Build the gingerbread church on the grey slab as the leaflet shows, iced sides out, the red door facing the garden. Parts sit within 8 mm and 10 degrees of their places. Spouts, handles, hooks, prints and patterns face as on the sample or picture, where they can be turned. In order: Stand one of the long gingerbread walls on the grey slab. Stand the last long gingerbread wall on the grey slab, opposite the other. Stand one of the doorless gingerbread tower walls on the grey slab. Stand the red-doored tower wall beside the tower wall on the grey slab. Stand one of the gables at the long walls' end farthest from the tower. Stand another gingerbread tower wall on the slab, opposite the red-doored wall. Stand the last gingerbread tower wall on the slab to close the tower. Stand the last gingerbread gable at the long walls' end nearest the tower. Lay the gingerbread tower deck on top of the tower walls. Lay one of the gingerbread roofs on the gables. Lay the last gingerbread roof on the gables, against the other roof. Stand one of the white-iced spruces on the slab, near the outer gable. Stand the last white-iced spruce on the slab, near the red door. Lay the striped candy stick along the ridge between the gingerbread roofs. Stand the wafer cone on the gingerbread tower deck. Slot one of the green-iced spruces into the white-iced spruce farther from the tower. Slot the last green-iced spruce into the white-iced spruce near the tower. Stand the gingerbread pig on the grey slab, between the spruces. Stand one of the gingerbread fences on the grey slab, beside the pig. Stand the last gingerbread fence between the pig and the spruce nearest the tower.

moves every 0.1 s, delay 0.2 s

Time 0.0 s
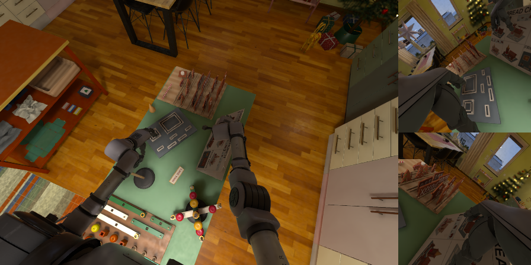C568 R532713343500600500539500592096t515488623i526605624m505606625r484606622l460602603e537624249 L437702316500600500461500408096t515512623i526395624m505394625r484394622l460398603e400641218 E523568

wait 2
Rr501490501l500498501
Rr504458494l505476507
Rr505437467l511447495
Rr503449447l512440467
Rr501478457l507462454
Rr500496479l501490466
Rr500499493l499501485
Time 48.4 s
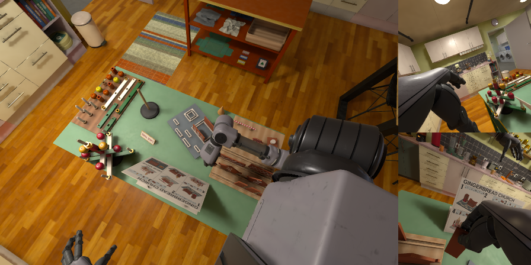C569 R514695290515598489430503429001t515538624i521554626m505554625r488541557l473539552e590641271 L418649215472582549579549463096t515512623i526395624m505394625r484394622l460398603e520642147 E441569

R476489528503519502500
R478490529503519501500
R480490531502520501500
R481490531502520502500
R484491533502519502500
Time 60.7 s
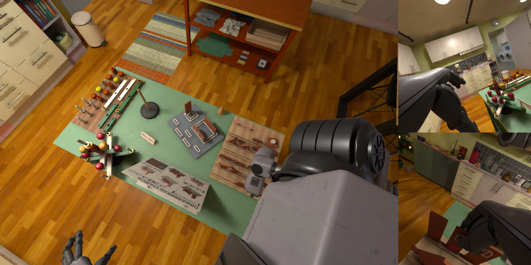C569 R569714258519598491461499408008t515535624i521558626m505557625r489540567l473538560e617618249 L418649215472582549579549463096t515512623i526395624m505394625r484394622l460398603e520642147 E441569

Rt500503499i500498499m500498499
Rt501510497i500497498m500496498r500500498l500500498
Rt502516494i500494497m500493496r500500497
Rt502517494i499492497m500492496r500500497l500500497
R500499500i499491497m500491496r500500497
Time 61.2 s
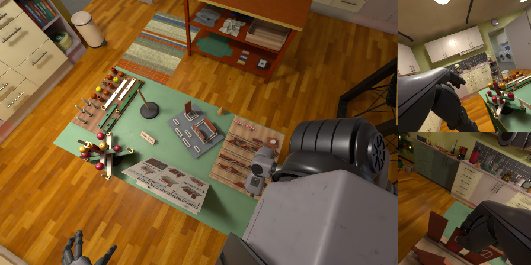C569 R569714258519598491461499408003t515536624i521554625m505554626r489540566l473538560e617618249 L418649215472582549579549463096t515512623i526395624m505394625r484394622l460398603e520642147 E441569

R500496500r500500497l500500498
R501492500r500500497l500500498
R501486500r500500497l500500498
R500482500500501499500
R499478501500503497500r500501497l500501498
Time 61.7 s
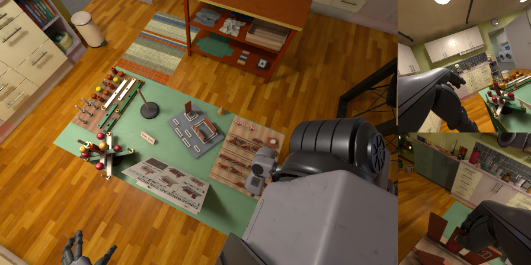C569 R569713258519598491461499408002t515537624i521554625m505553625r489540561l473538556e618617249 L418649215472582549579549463096t515512623i526395624m505394625r484394622l460398603e520642147 E441569

R497475503501506495500
R494472505501510492500
R490472506502513490500r500501499l500501498
R486475508503515490500
R482478510504516491500
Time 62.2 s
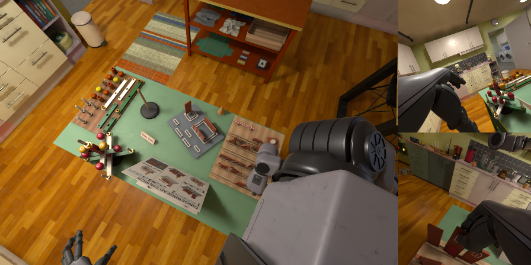C569 R568701259525596490453503412002t515537624i521554626m505553625r488541557l473538553e623612252 L418649215472582549579549463096t515512623i526395624m505394625r484394622l460398603e520642147 E441569

R479484514506517492500r500501499l500501499
R475489516507517493500
R474494518508517495500
R473497520509517496500
R474500521509517497500
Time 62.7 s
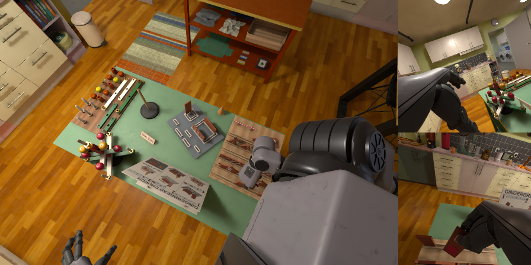C569 R559690265537592489432519429002t515537624i521554626m505553625r488542556l472540551e621614252 L418649215472582549579549463096t515512623i526395624m505394625r484394622l460398603e520642147 E441569

R474502522508518497500
R477504522508517496500
R480505522508517495500
R482506521507517494500
R485507523506517493500
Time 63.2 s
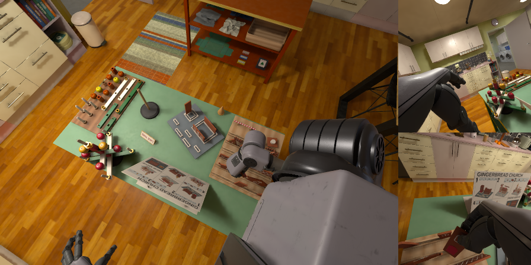C569 R546690276540591491415533458002t515537624i521554626m505553625r488542556l472540551e611625249 L418649215472582549579549463096t515512623i526395624m505394625r484394622l460398603e520642148 E441569

R488507523506517492500
R490507522505516492500
R491507522505517492500
R491506523506517492500
R492505522506517493500
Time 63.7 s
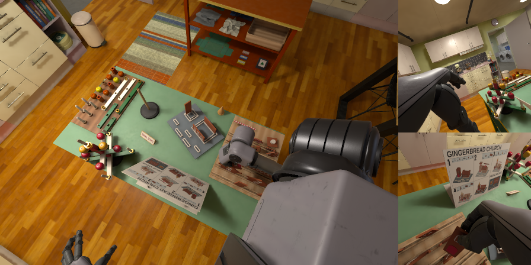C569 R538694287548587486412547489002t515537624i521554626m505553625r488542556l472540551e600634251 L418649215472582549579549463096t515512623i526395624m505394625r484394622l460398603e520642148 E441569

R490505523506517494500
R489503525507517495500
R487501525507518495500
R485499525507518497500
R483497525508517499500
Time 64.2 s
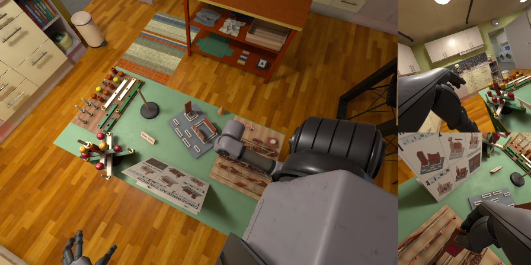C569 R533696299553582479420556521002t515537624i521554626m505553625r488542556l472540551e592640258 L418649215472582549579549463096t515512623i526395624m505394625r484394622l460398603e520642147 E441569

R481495524509517500500
R478494524509517501500
R476492525509517503500
R476491525509517504500
R477490525508517504500
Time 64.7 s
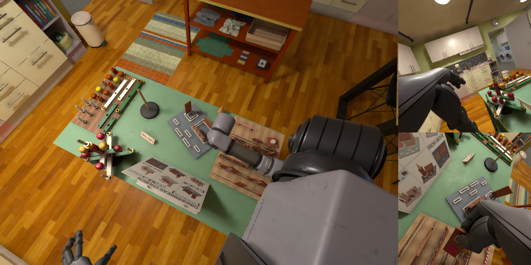C569 R524695312547585474434553553002t515537624i521554626m505553625r488542556l472540551e582645264 L418649215472582549579549463096t515512623i526395624m505394625r484394622l460398603e520642148 E441569

R477490524508517504500
R478491525509517505500
R478492525509517505500
R481493525508517504500
R482494526507517503500
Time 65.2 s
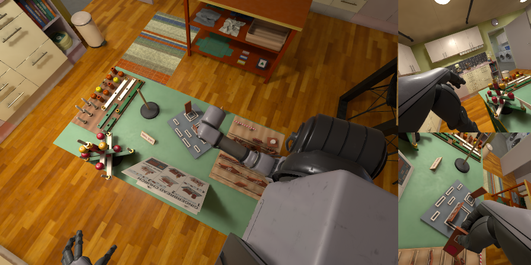C569 R511690325531592475451538578002t515537624i521554626m505553625r488542556l472540551e571648269 L418649215472582549579549463096t515512623i526395624m505394625r484394622l460398603e520642148 E441569

R484496527508518502500
R486498527508518502500
R488501526508518501500
R490502526507518501500
R491503525507518501500
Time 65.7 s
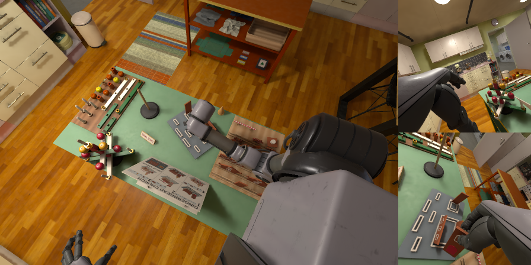C569 R501688339519596480477524594002t515537624i521554626m505553625r488542556l472540551e560649275 L418649215472582549579549463096t515512623i526395624m505394625r484394622l460398603e520642147 E441569

R492505525508518500500
R491507523508518500500
R491508521507518501500
R491509520507519501500
R490510518508518501500
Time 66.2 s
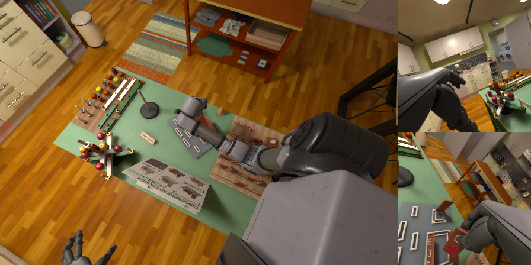C569 R496690352513598487509512599001t515537624i521554626m505553625r488542556l472540551e550648281 L418649215472582549579549463096t515512623i526395624m505394625r484394622l460398603e520642147 E441569

R488512515508518502500
R487512513508517502500
R486513511508517503500
R484514510508517504500
R483514508508517505500
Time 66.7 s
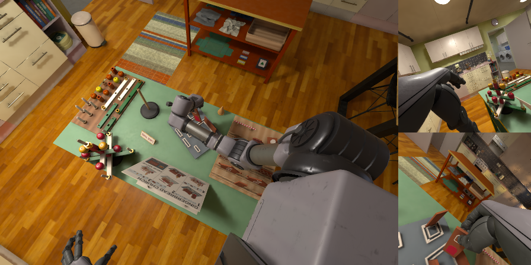C569 R490696362507600497542499591001t515537624i521554626m505553625r488542556l472540551e538646285 L418649215472582549579549463096t515512623i526395624m505394625r484394622l460398603e520642148 E441569

R482513507509516506500
R481513505509515507500
R482513505508515507500
R486512505507512507500
R491511505505509506500
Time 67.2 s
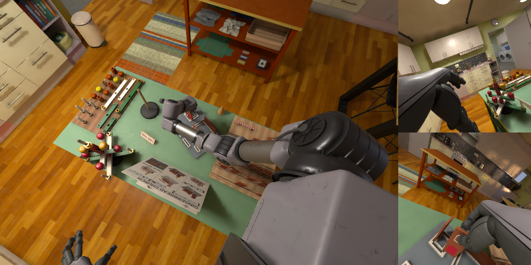C569 R481703367499599512567492574001t515537624i521554626m505553625r488542556l472540551e525642289 L418649215472582549579549463096t515512623i526395624m505394625r484394622l460398603e520642148 E441569

R497511504503506504500
R500508504502503502500
hold
hold
hold
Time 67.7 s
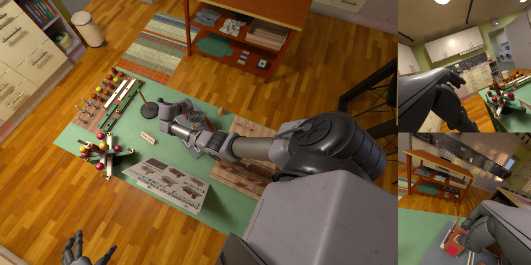C569 R477709369493598520578493562001t515537624i521554626m505553625r488542556l472540551e518638292 L418649215472582549579549463096t515512623i526395624m505394625r484394622l460398603e520642147 E441569

R500500500
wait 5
R501500501500498500500
R501500502500497500500
R502500502499496500500
R502500502499496501500
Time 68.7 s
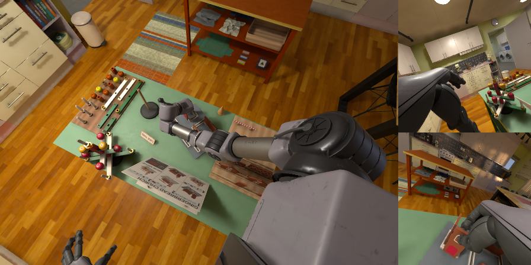C569 R477709369492598520577493563001t515537624i521554626m505553625r488542556l472540551e518638291 L418649215472582549579549463096t515512623i526395624m505394625r484394622l460398603e520642147 E441569

R504501503
R505501503500499500500
R505500504
R504501504
R503502503
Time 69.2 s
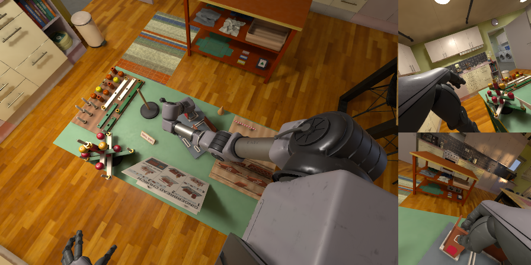C569 R478709371491598519574494567001t515537624i521554626m505553625r488542556l472540551e521640292 L418649215472582549579549463096t515512623i526395624m505394625r484394622l460398603e520642147 E441569

R502502501
R501503500
R500504500
R500504500
R500504500
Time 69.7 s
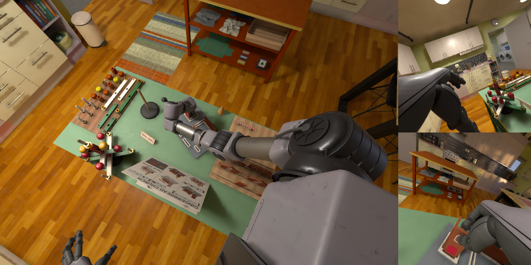C569 R480710372491598519574494567001t515537624i521554626m505553625r488542556l472540551e522640292 L418649215472582549579549463096t515512623i526395624m505394625r484394622l460398603e520642147 E441569

R500504500
R499503500
R499502500
hold
hold
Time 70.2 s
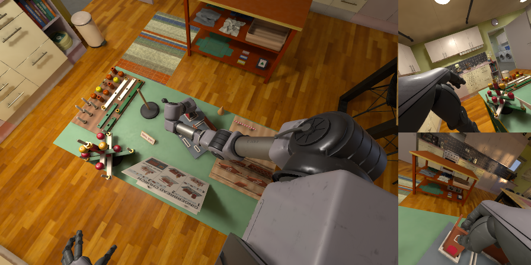C569 R480712372491598519574494567001t515537624i521554626m505553625r488542556l472540551e521639293 L418649215472582549579549463096t515512623i526395624m505394625r484394622l460398603e520642147 E441569

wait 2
R501502500
R501504500t501515495i499491496
R500503500
R499502500
hold
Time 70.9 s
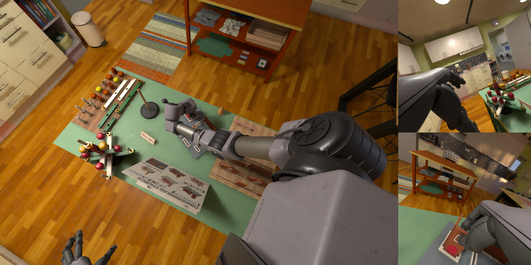C569 R480713372491598519574494567001t515537624i521554625m505553625r488542556l472540551e520639293 L418649215472582549579549463096t515512623i526395624m505394625r484394622l460398603e520642147 E441569

Rt501512496i500494497m500494497
Rt500504499i500498499m500498499
Rt500499500i500501500m500501500
hold
Rt500499500m500501500
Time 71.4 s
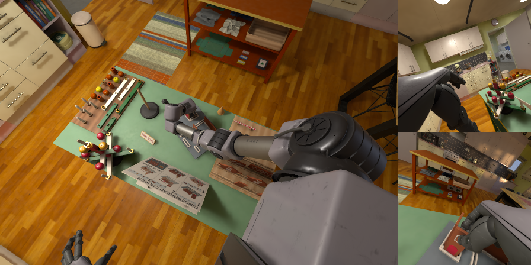C569 R480714372491598519574494567002t515537624i521555625m505553625r488542556l472540551e520639293 L418649215472582549579549463096t515512623i526395624m505394625r484394622l460398603e520642147 E441569

Rt500499500i500501500
Rt500497500i500503500m500503500
hold
Ri500503500m500503500r500499502l500499502
Rt500501500i500502500m500503500r500499505l500499504
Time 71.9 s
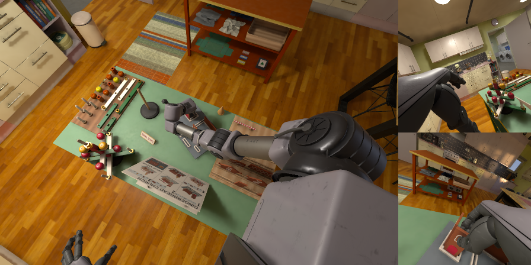C569 R480714372491598519574494567008t515533624i521557625m505556626r488542556l472540551e520639293 L418649215472582549579549463096t515512623i526395624m505394625r484394622l460398603e520642147 E441569

Rr500499505l501498505
Rr500499506l500498505
Rr500499505l500499504
Rr500499504l500500503
hold
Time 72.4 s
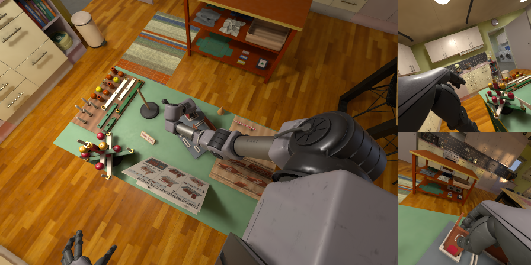C569 R480714372491598519574494567011t515534624i522560625m505559626r489541563l473538557e520639293 L418649215472582549579549463096t515512623i526395624m505394625r484394622l460398603e520642147 E441569

R500497500r500500501
R500492499
R500487499
R500482500
R501479500500499500500
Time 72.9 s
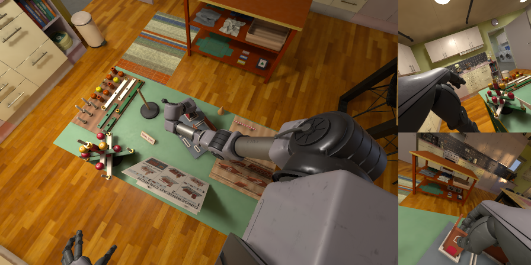C569 R480712372491598519574494567011t515534624i522560625m505559626r489540566l473538559e521639293 L418649215472582549579549463096t515512623i526395624m505394625r484394622l460398603e520642147 E441569

R505480498500498499500
R514486493499495497500
R522492489498492496500t500499500i500502500m500502500
R533495484497488494500t500495500i500505500m500505500
R541496482496485493500
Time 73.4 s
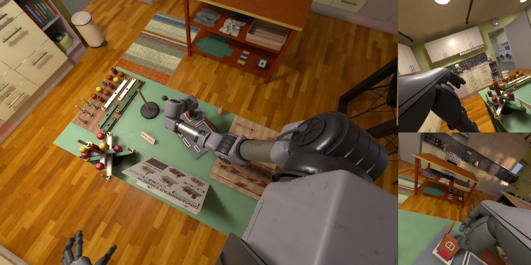C569 R483703370492598518570493571011t515534624i522560625m505559626r489540566l473538559e527643289 L418649215472582549579549463096t515512623i526395624m505394625r484394622l460398603e520642147 E441569

R546498482496483493500
R546499485495483493500
R541500487495485494500
R532501492496488495500
R522502495497492497500
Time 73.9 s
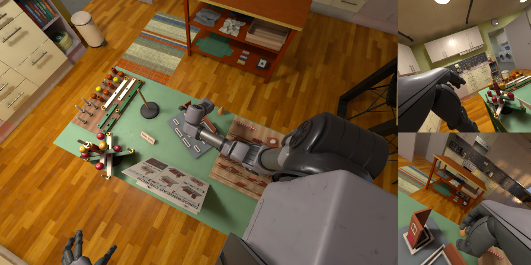C569 R506701361501600509547492588021t515529624i522564625m505564626r489540566l473538559e552649281 L418649215472582549579549463096t515512623i526395624m505394625r484394622l460398603e520642147 E441569

R513502497498496498500
R506500499499498499500
hold
hold
hold
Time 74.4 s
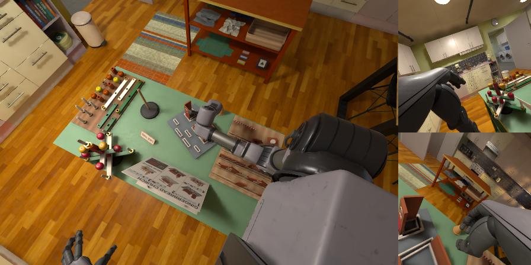C569 R514702359504600506537493593021t515529624i522565625m505564626r489540566l473538559e565648279 L418649215472582549579549463096t515512623i526395624m505394625r484394622l460398603e520642147 E441569

B499502497
B498509487
B496518473
B493528459
R500501499 B491536447
B490543436
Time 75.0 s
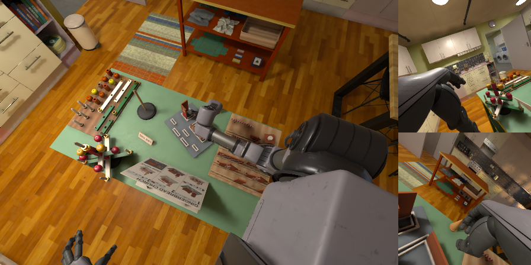C568 R519705358504600505539493592021t515529624i522565625m505564626r489540566l473538559e568651279 L419652217473582550578549461096t515512623i526395624m505394625r484394622l460398603e522645148 E441569

B490548429
B490551425
B489553423
B489552424
B490548429
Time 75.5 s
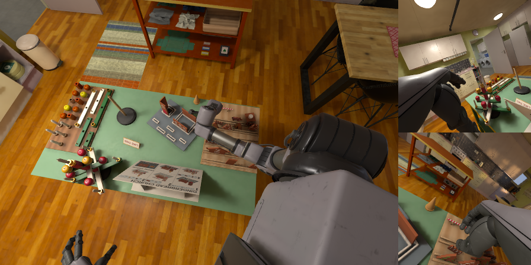C569 R521706357504600505540494591021t515529624i522565625m505564626r489540566l473538559e569652279 L420653217474582550577549460096t515512623i526395624m505394625r484394622l460398603e523646148 E441569

B491543436
B492537446
B493529458
B495520470
B497510484
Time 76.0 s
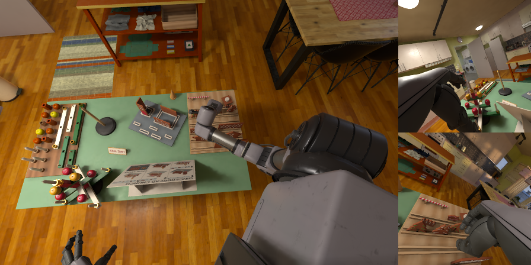C569 R516704358504600505538494592021t515529624i522565625m505564626r489540566l473538559e565650281 L417651216473582550578549462096t515512623i526395624m505394625r484394622l460398603e521644149 E441569

hold
hold
hold
hold
hold
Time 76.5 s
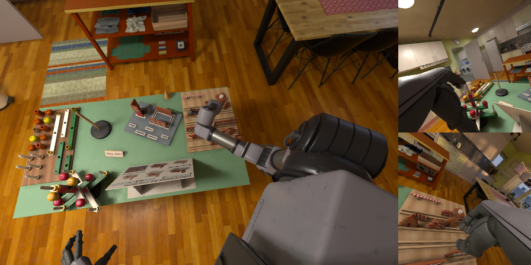C569 R516704359504600506537493593021t515529624i522565625m505564626r489540566l473538559e567651279 L419651216472582550579549462096t515512623i526395624m505394625r484394622l460398603e521645148 E441569

R502500498500498499500t500502500i500498500m500497500
R505500496500496499500t500503500m500498500
R511500492499493498500t500505499i500497499m500497499
R516501488498491496500t500501500i500499500
R522501484498487495500m500499500
R526502481498484495500t501505499i500498500m500497499
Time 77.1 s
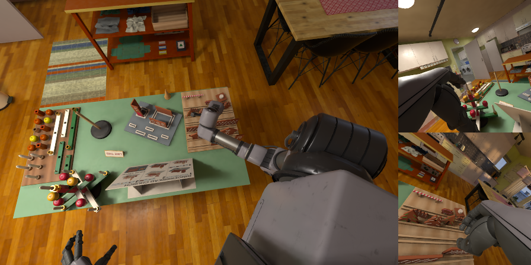C569 R519704357506600505530493595015t515533624i522562625m505562625r489540566l473538559e570650278 L419651216472582550579549462096t515512623i526395624m505394625r484394622l460398603e521645148 E441569

R529504479497483494500t500500501i500499500m500499500
R529506479497482494500t500497500i500502500m500503500
R527508481497483495500t500494501i500504501m500505501
R526510482497484495500t500496500i500503500
R520510486497488496500i500502500m500502500
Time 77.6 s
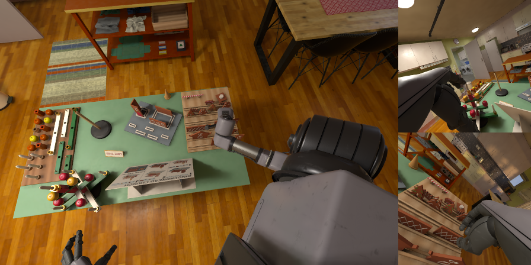C569 R533706346515599504501496600016t515532624i522562625m505562625r489540566l473538559e588645271 L419651216472582550579549462096t515512623i526395624m505394625r484394622l460398603e521645148 E441569

R514509491497491497500
R507508496498495498500
R503507499
R501505499500499500500
hold
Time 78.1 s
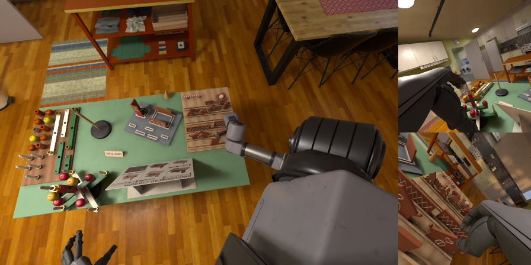C569 R542711341520598502484501599021t515529624i522565625m505565625r489540566l473538559e599640268 L419651216472582550579549462096t515512623i526395624m505394625r484394622l460398603e521645148 E441569

R500500500500500500500
R500500500
hold
hold
R500505501
R499511501500501500500t500502500i500498500m500499500
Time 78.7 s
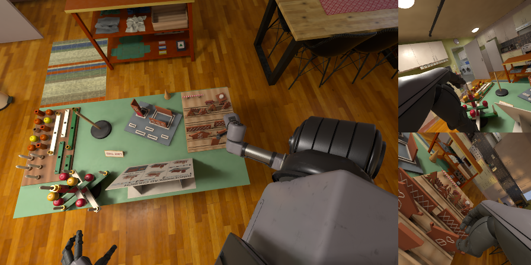C569 R542712341520598503483501599021t515529624i522565625m505565625r489540566l473538559e599640268 L419651216472582550579549462096t515512623i526395624m505394625r484394622l460398603e521645148 E441569

R499517500t500503500
R499519500t500508498i500496499m500497499r500500498l500500499
R500516500t500502500i500497500m500498500r500500501l500500501
R500511500t500503500i500495500m500496500r500500501
R500506500t500501501m500496501l500500501
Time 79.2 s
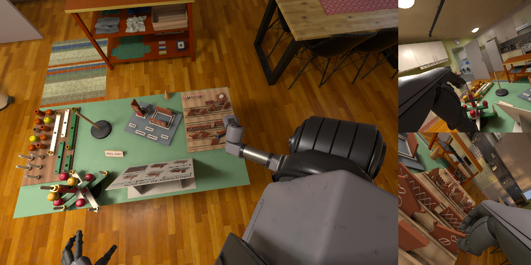C569 R542718341521598502484501599016t515532624i522563625m505563625r489540565l473538559e595642267 L419651216472582549579549462096t515512623i526395624m505394625r484394622l460398603e521645148 E441569

Rt500503500i500495500m500496500
Rt500504500i500495500m500495500
Rt500504500i500495500m500495500
Rt500502500m500495500
R500499500t500499500i500500499m500497500
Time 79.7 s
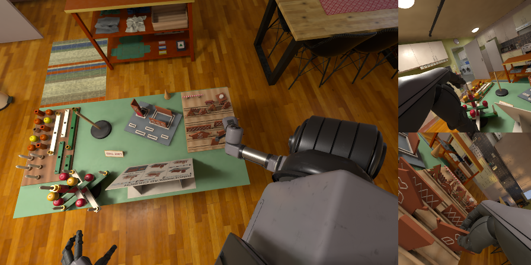C569 R542721341520598502484501599006t515536624i521556626m505557625r489540566l473538560e594643267 L419651216472582550579549462096t515512623i526395624m505394625r484394622l460398603e521645148 E441569

R500497500t501507497i500496498m500498498r500500499l500500499
R500492500t501515495i499493498m500496497r500500497l500500497
R500486500t502519493i499491497m500494496
R499480500m500493497r500500497l500500497
R496472501499497500500t502516494i499490496r500500497l500500498
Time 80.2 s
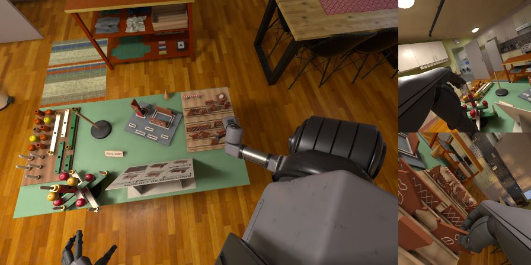C569 R542720341520598503484501599003t515537624i521555625m505555625r489540565l473538559e595642267 L419651216472582550579549462096t515512623i526395624m505394625r484394622l460398603e521645148 E441569

R490464503498493500500l500500498
R482459505497488501500m500493496r500500497l500500498
R473458505497485501500
R464460508498483500500r500501497l500501498
R457467511499483500500
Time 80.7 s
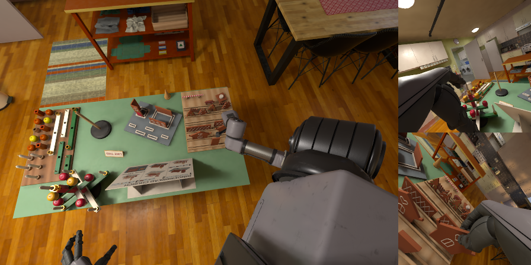C569 R537704342519598502475503597002t515538624i521555626m505554625r489540561l473538555e600639271 L419651216472582550579549462096t515512623i526395624m505394625r484394622l460398603e521645148 E441569

R451473511500482501500
R449477510500482501500r500501498l500501498
R449485509500481501500
R448494509500481502500
R448505510500481502500
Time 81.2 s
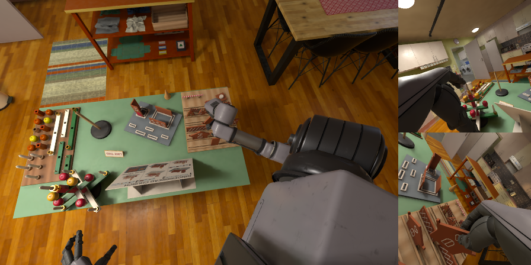C569 R515688347517598507446504584002t515538624i521555626m505554625r488541557l473539553e588645279 L419651216472582549579549462096t515512623i526395624m505394625r484394622l460398603e521645148 E441569

R446513511500481502500
R448519512500481502500
R450524512501481502500
R454529512501482501500
R456533512502483501500
